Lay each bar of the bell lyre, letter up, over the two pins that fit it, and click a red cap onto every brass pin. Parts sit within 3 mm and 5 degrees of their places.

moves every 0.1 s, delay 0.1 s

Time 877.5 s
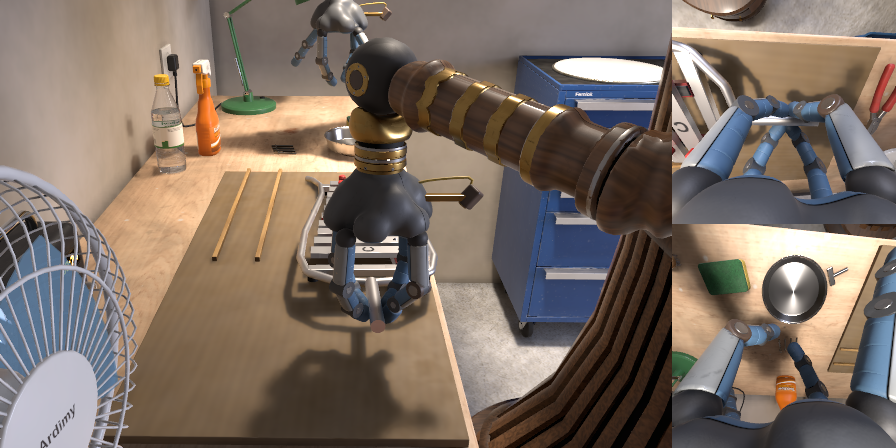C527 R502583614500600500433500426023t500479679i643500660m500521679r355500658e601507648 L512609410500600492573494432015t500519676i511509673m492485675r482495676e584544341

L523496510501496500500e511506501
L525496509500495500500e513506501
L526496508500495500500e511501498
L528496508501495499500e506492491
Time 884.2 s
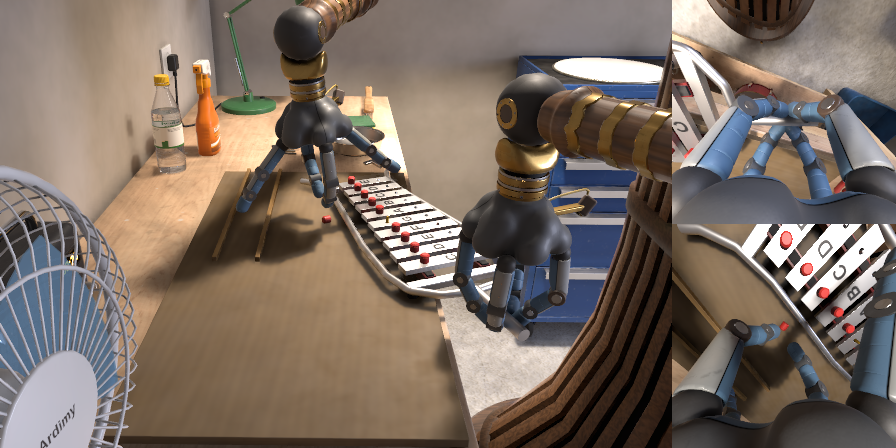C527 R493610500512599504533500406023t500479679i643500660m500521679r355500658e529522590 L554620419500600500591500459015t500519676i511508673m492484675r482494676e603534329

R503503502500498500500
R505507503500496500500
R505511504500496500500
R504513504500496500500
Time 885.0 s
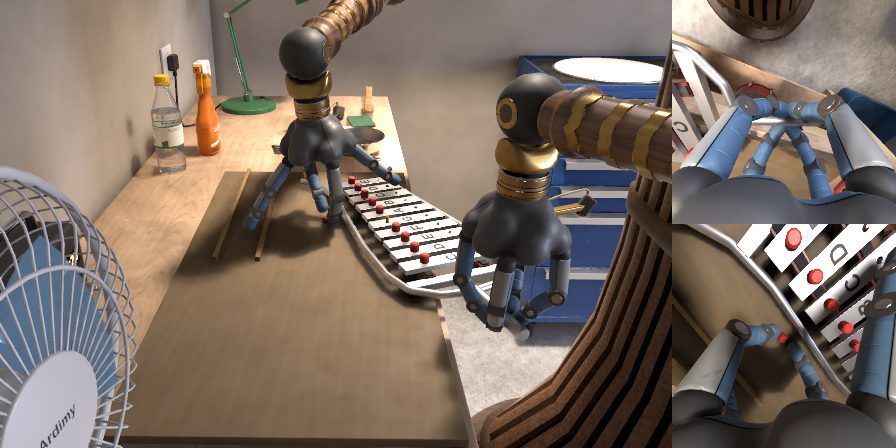C527 R495619501512599506539500408023t500479679i643500660m500521679r355500658e530525589 L554620419500600500591500459015t500519676i511508673m492484675r482494676e603534329

R501505501
R502502501499499500500
R501501501
R501501501500500500500m500501500
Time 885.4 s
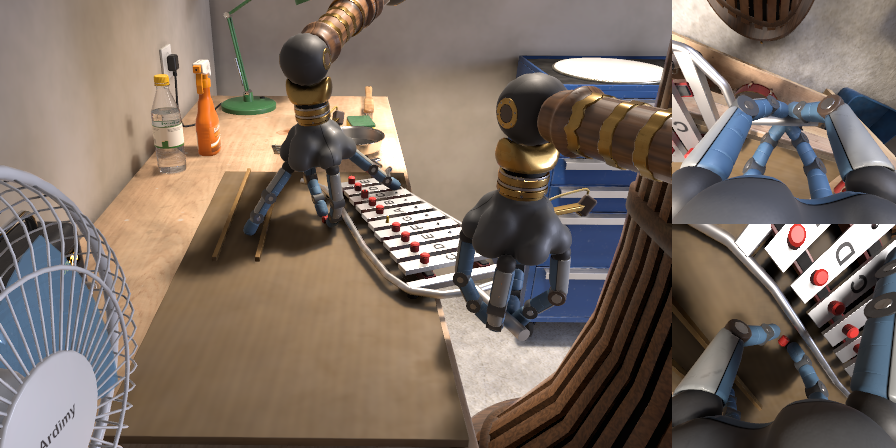C527 R495620501512599505540500408022t500479679i643500660m500521679r355500658e530526589 L554620419500600500591500459015t500519676i511508673m492484675r482494676e603534329

hold
hold
R501500501t500505500i503500498m500495500
R502499501
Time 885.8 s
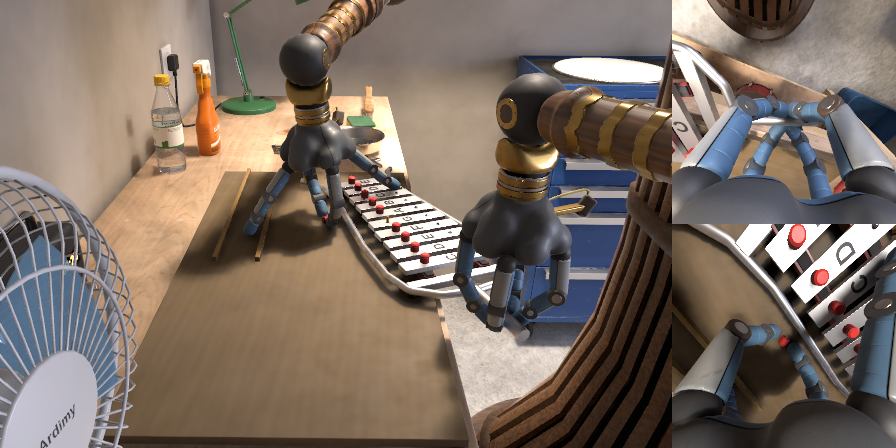C527 R494620501512599505540500408022t500480679i644500659m500521679r355500658e530526589 L554620419500600500591500459015t500519676i511508673m492484675r482494676e603534329

Rt500506500m500494500
R501499501t500505500m500494500
Rt500505500m500494500
Rt500506500m500493499
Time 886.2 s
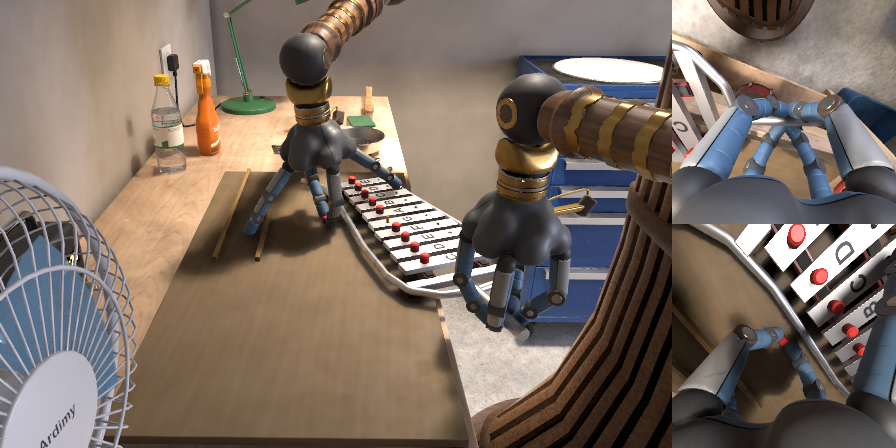C527 R495620501512599505540500408009t500486680i646500658m500515680r355500658e530526589 L554620419500600500591500459015t500519676i511508673m492484675r482494676e603534329

Rt500503498i499500501m500495497
Rt500503497i494500505m500493495r505500505
Ri492500506r508500506
Ri492500506m500496498r508500506
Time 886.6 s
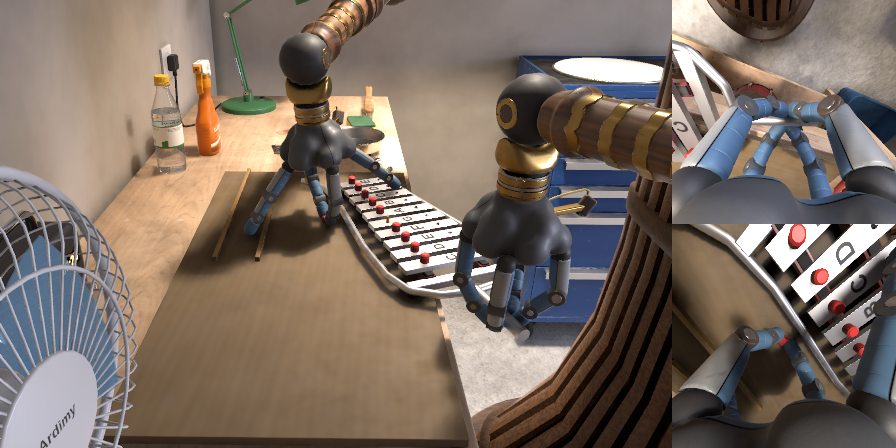C527 R494620501512599505540500408007t500486679i641500662m500513678r359500662e530526589 L554620419500600500591500459015t500519676i511508673m492484675r482494676e603534329

Ri494500505r506500505
R502498501i496500503m500497499r505500504
R501496501t500504498i495500504r505500504
R501493501m500496498r503500502
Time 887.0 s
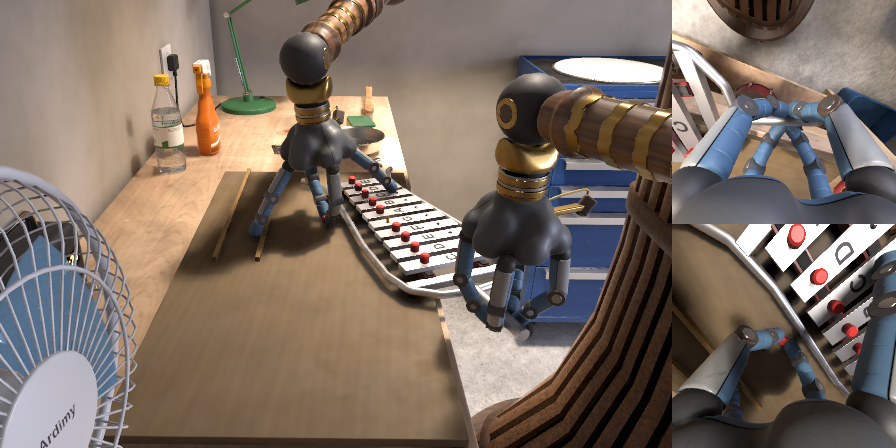C527 R495619501512599505540500408006t500488678i634500667m500513679r365500666e530525589 L554620419500600500591500459015t500519676i511508673m492484675r482494676e603534329

R501489501
R501487501
R501487501r502500501
R502491501
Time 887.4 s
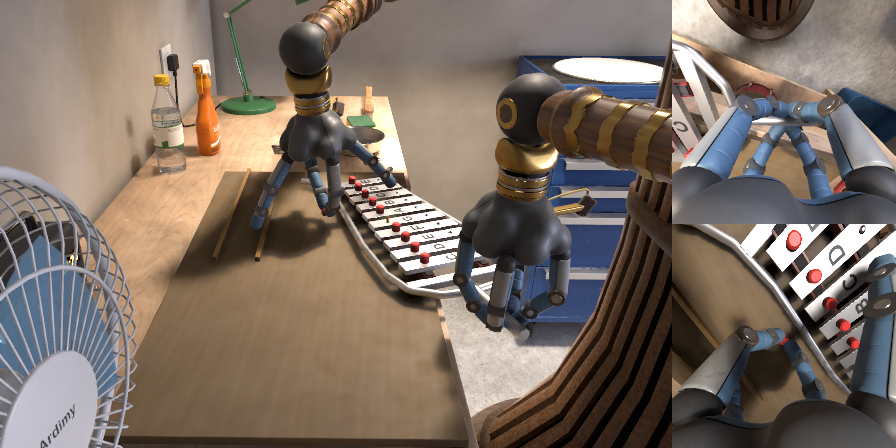C527 R495614501512599505540500408006t500488678i632500668m500513679r367500668e529523590 L554620419500600500591500459015t500519676i511508673m492484675r482494676e603534329

hold
hold
hold
R497495501500501500500
R492491501499503501500
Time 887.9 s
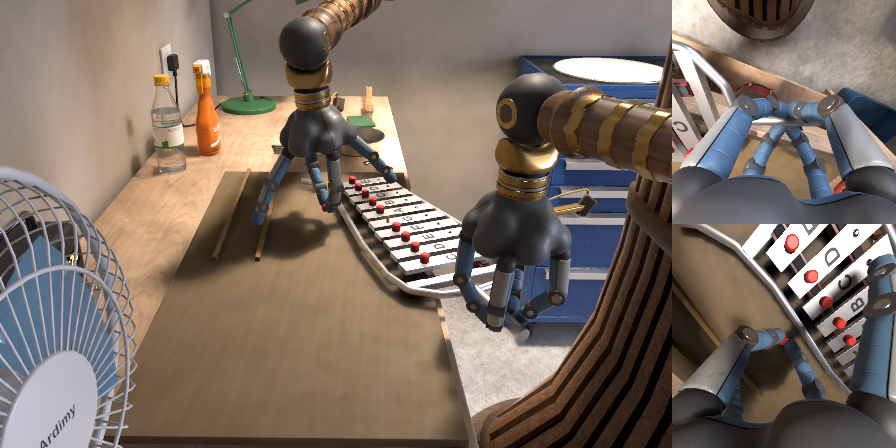C527 R495614501512599505540500408006t500488678i632500668m500513679r368500669e529523590 L554620419500600500591500459015t500519676i511508673m492484675r482494676e603534329

R484489501499505503500
R475490502499507504500
R465492501498511505500e495495495 Lt501477485m507534473r535508474
R458494501498513506500e494495493
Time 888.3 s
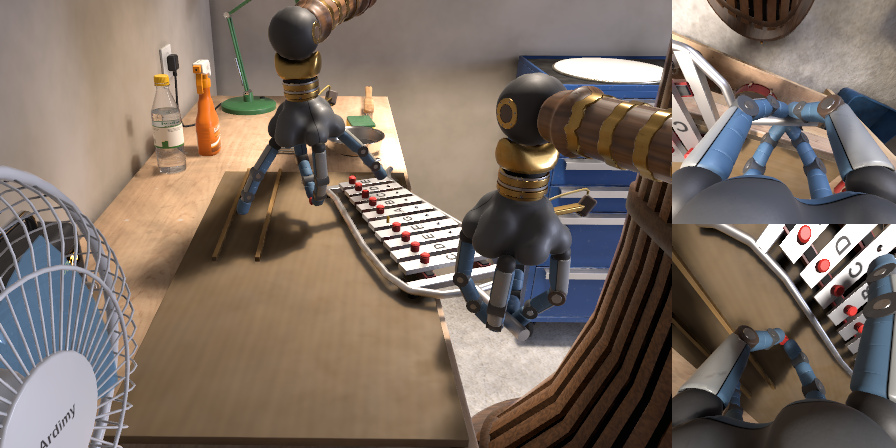C527 R485609501508600503531500405006t500488678i632500668m500513679r368500668e528521589 L554620419500600500591500459015t500519676i511508673m492484675r482494676e603534329

R454496502498514507500e493497490
R453499501498514508500e493499487
R457504501499513507500e494501485
R463508501499512507500e495503484
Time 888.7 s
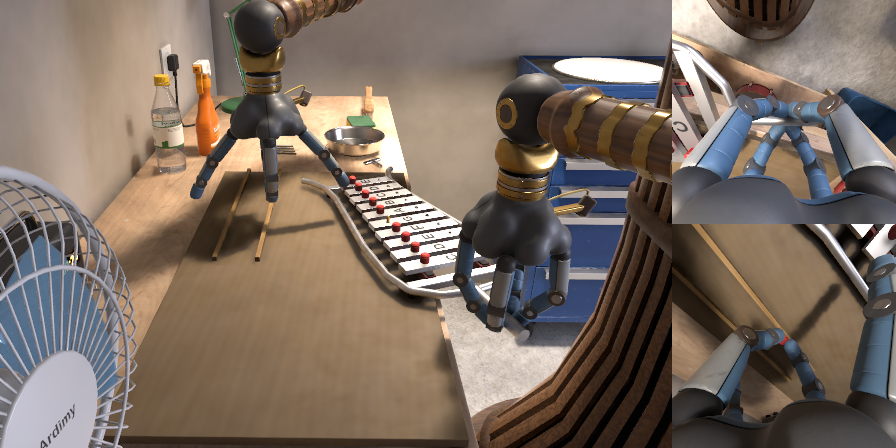C527 R464609501499600500511500401006t500488678i632500669m500513679r368500668e524520584 L554620419500600500591500459015t500519676i511509673m492484675r482494676e603534329

R472512501500509506500e496505485
R481514501500506505500e498506487
R491513501500503503500e500506491
R497510502e500505494
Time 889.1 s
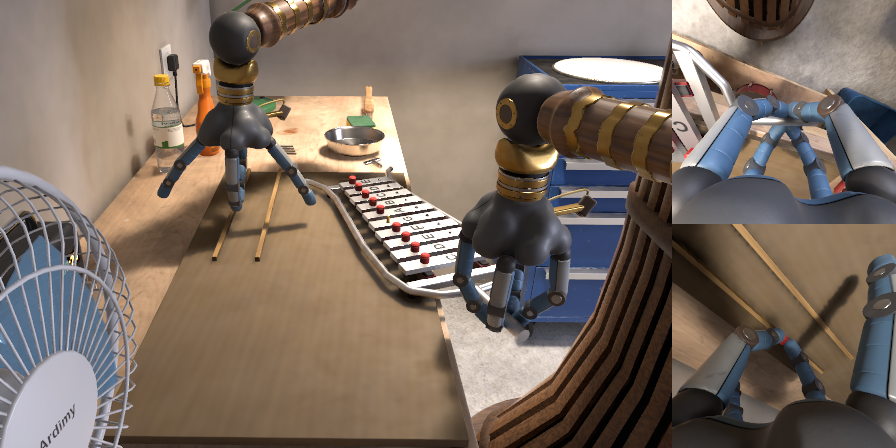C527 R453614501493600500498500400006t500488678i632500669m500513679r368500668e523522579 L554620419500600500591500459015t500519676i511509673m492484675r482494676e603534329

Re500503497
R502501501
hold
hold
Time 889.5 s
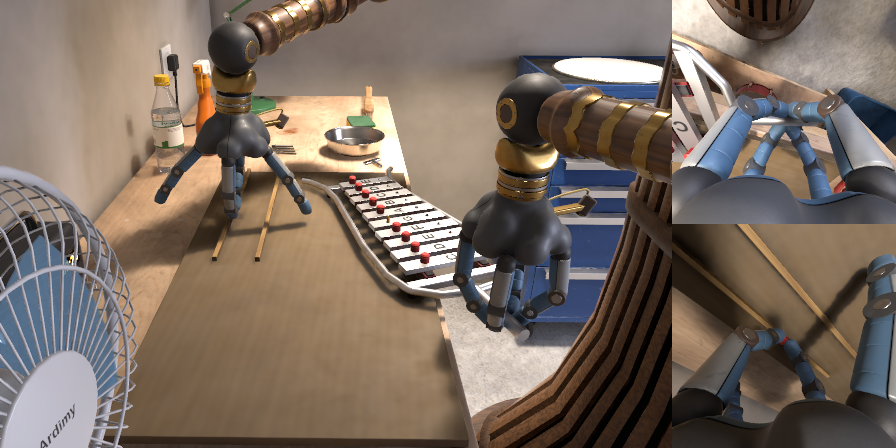C527 R452617501492600501498500400006t500488678i632500669m500513679r368500668e524523579 L554620419500600500591500459015t500519676i511509673m492484675r482494676e603534329

R501500500499501501500
R501502500
R502503501
R503503501
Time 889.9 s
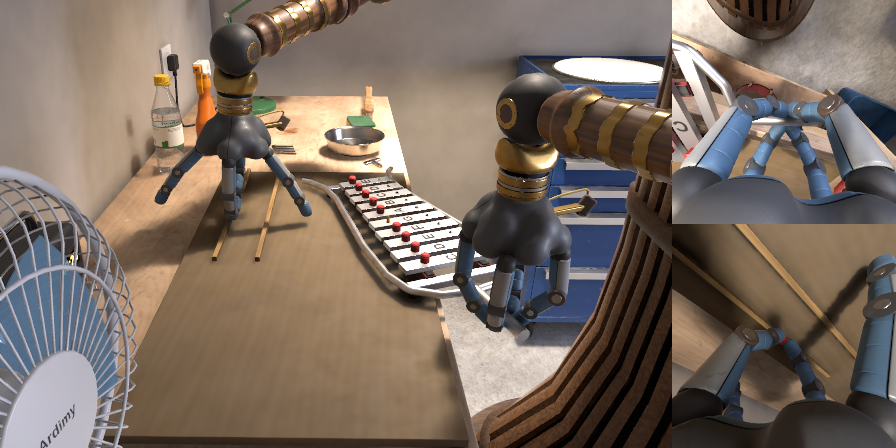C527 R452617501492600500497500400006t500488678i632500669m500513679r368500668e524524579 L554620419500600500591500459015t500519676i511509673m492484675r482494676e603534329

R504503501
R504504501
R503504501
R503504501
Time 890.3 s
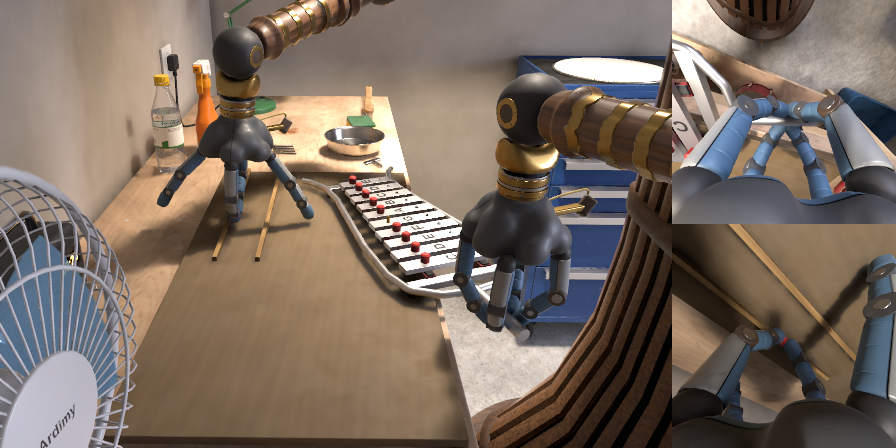C527 R453619501492600500497500400006t500488678i632500669m501513679r368500668e525525579 L554620419500600500591500459015t500519676i511509673m492484675r482494676e603534329

R502503501
R502502501m497496498
R503501501
R504501501
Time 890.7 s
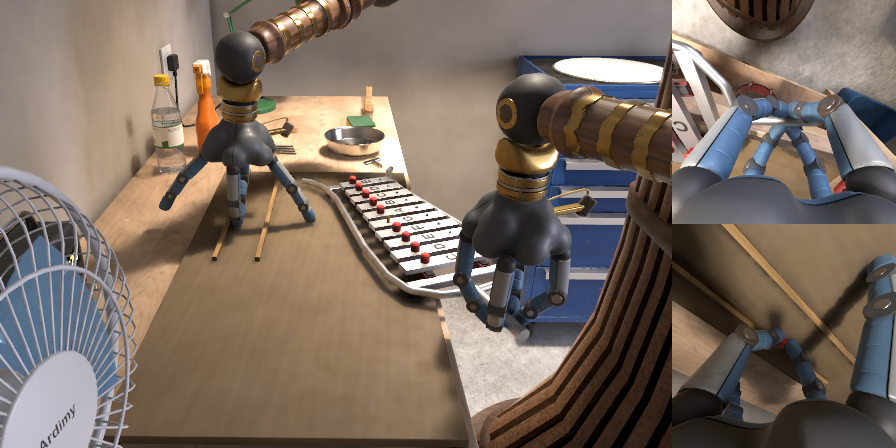C527 R454620501492600500497500400005t500488679i632500669m501513679r368500668e525526579 L554620419500600500591500459015t500519676i511509673m492484675r482494676e603534329

hold
hold
R502500502m501496498
hold
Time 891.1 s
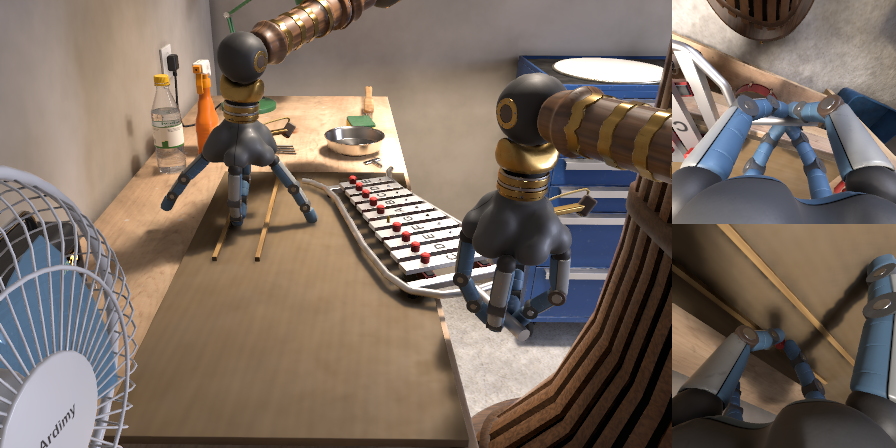C527 R455620501491600500497500400005t500488678i632500669m499513679r368500668e525526580 L554620419500600500591500459015t500519676i511509673m492484675r482494676e603534329

R502500501500501500500
hold
R501500501
Rm500498499
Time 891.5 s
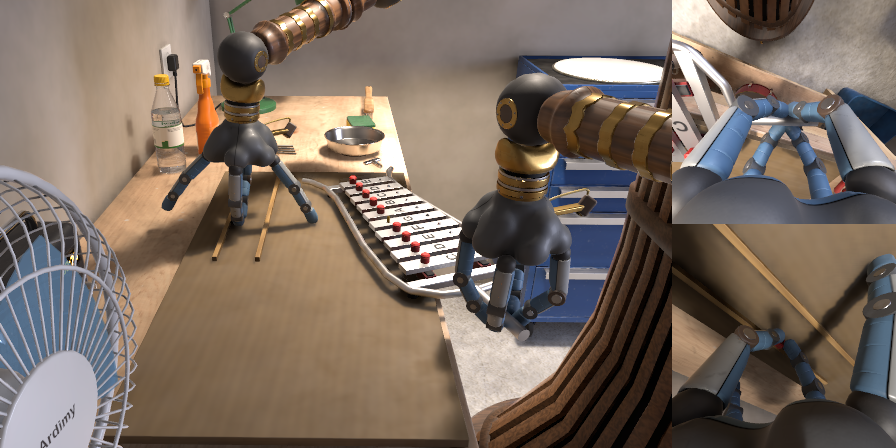C527 R455620501492600500496500400002t500489678i632500669m500511678r368500668e526526580 L554620419500600500591500459015t500519676i511509673m492484675r482494676e603534329

hold
R501499501
hold
hold
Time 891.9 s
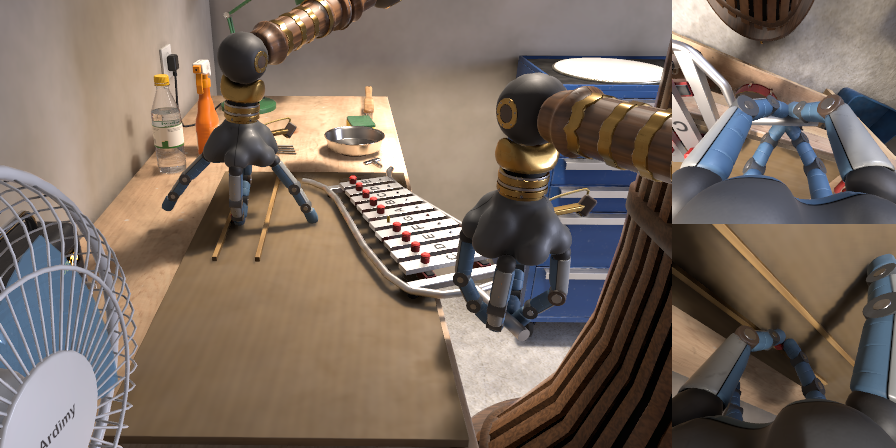C527 R455620501492600500496500400002t500489678i632500669m501511678r368500668e526526580 L554620419500600500591500459015t500519676i511509673m492484675r482494676e603534329

Rm498499499
hold
hold
Rm500499500
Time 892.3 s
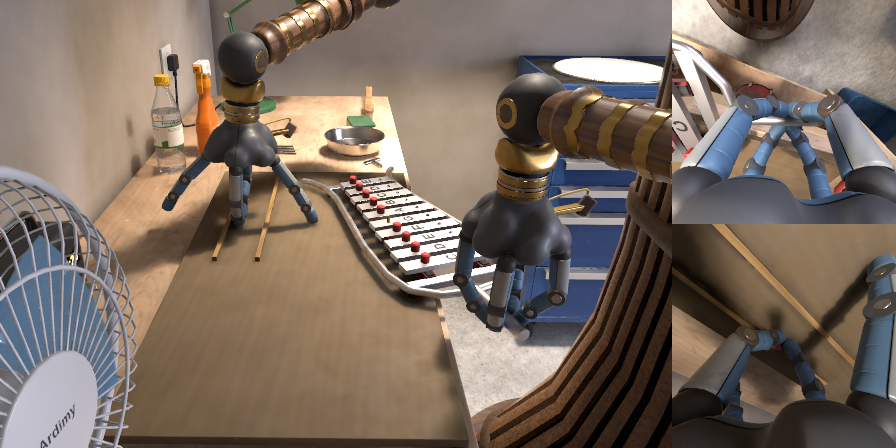C527 R455620501492600500496500400002t500490678i632500669m500511677r368500668e526526580 L554620419500600500591500459015t500519676i511509673m492484675r482494676e603534329

Rt500499500m501500500
Rm500501500
Rt500498500m500502500
Rt500497500m500503500
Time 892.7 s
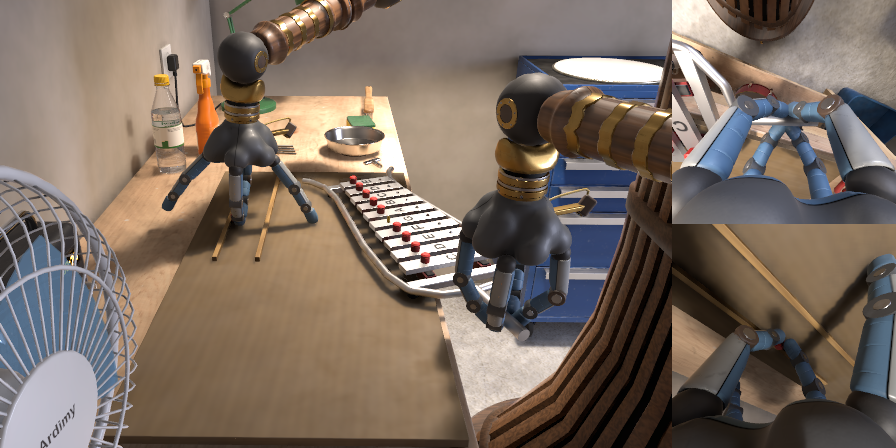C527 R455620501492600500496500400003t500489678i632500669m501512678r368500668e526526580 L554620419500600500591500459015t500519676i511509673m492484675r482494676e603534329

Rt500497500m500503500
Rt500493501i506500496m499507501r494500496
Rt500493501i510500493m499507501r490500493
Rt500494501i510500492r489500492
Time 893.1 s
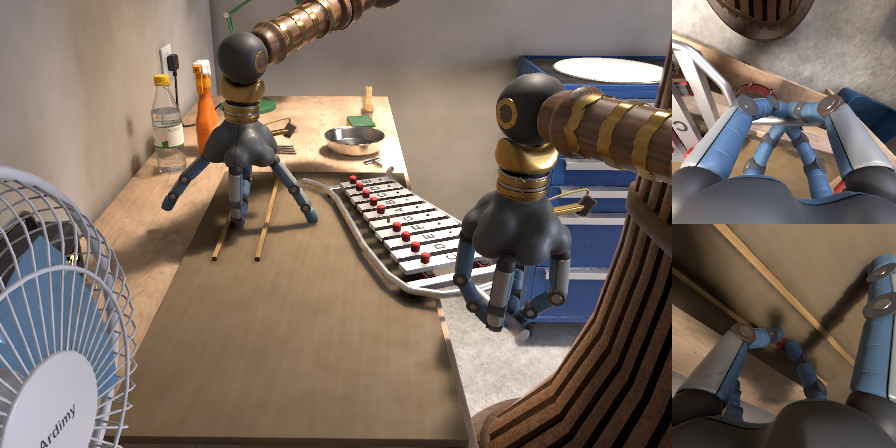C527 R455620501492600500496500400014t500483678i636500666m500517678r365500666e526526580 L554620419500600500591500459015t500519676i511509673m492484675r482494676e603534329

Rt500495501i507500494r492500494
R501499501i505500496r496500496
Rt500497501r498500498
R501498501t500498501i501500499r496500497
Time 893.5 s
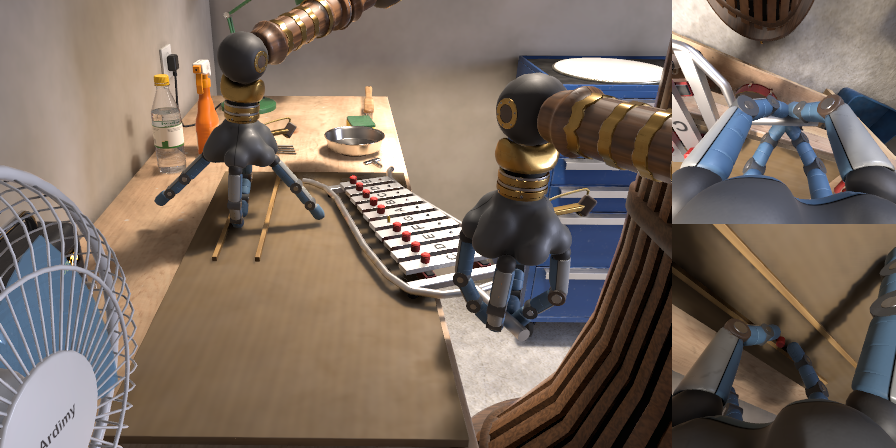C527 R455620501492600500496500400022t500479678i645500658m500520678r358500661e525526580 L554620419500600500591500459015t500519676i511509673m492484675r482494676e603534329

R501496502i501500499r497500497
R502492502t500500501r497500497
R502488501t500501500
R502483500r499500499
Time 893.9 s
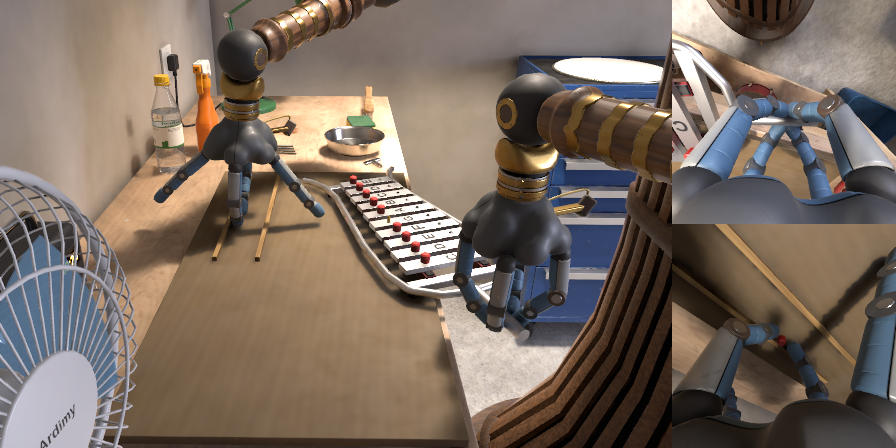C527 R455618501492600500496500400023t500477679i644500659m500521678r355500658e525525581 L554620419500600500591500459015t500519676i511509673m492484675r482494676e603534329

R501477500500500499500e494487501
R499474501500500498500t500501500
R496475501500499496500
R495483501500499494500 Lt501477485i471491476m506534472r534509474
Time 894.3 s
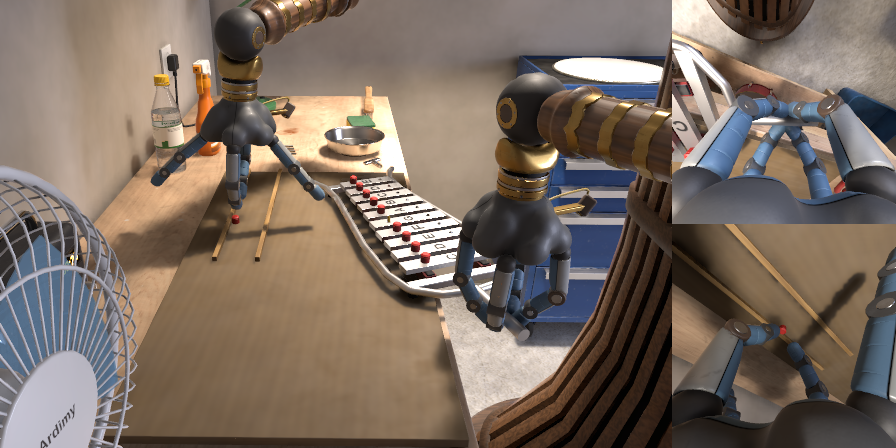C527 R454608501493600500497500400022t500478679i644500659m500521678r354500657e523519581 L554620419500600500591500459015t500519676i511509673m492484675r482494676e603534329

R495491501500500495500i502500498
R497497501500501497500
hold
Ri503500497
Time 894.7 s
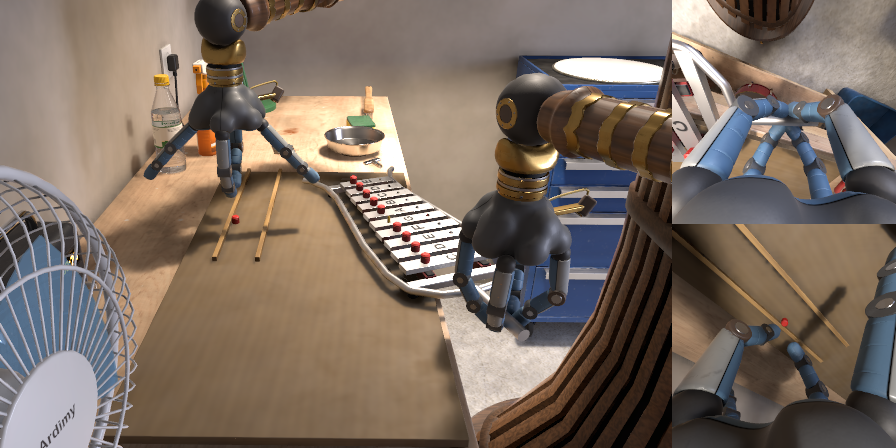C527 R452605501500600500496500400022t500479679i644500660m500521678r354500657e521518579 L554620419500600500591500459015t500519676i511509673m492484675r482494676e603534329

hold
hold
Rt500496501m500505502
Rt500474507m500526507
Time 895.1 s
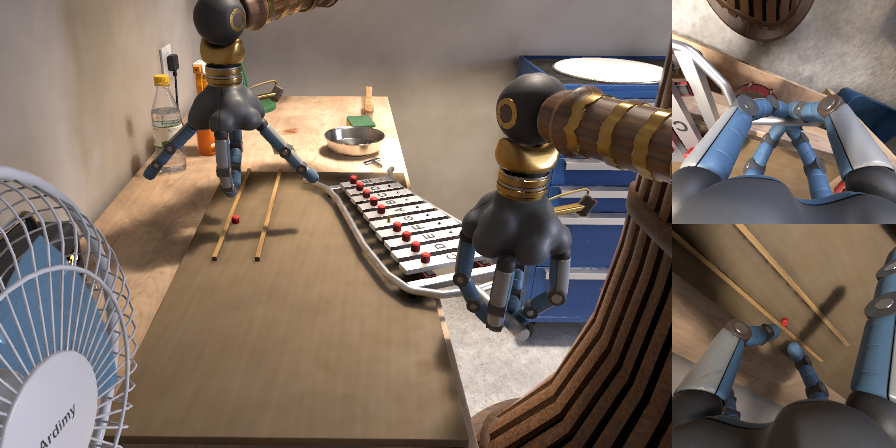C527 R452605501500600500496500400024t500478679i644500660m500522679r354500657e521518579 L554620419500600500591500459015t500519676i511509673m492484675r482494676e603534329

Rt500453508m500557508
Rt500436502m500570501
Rt500445495m500562493
Rt500460491
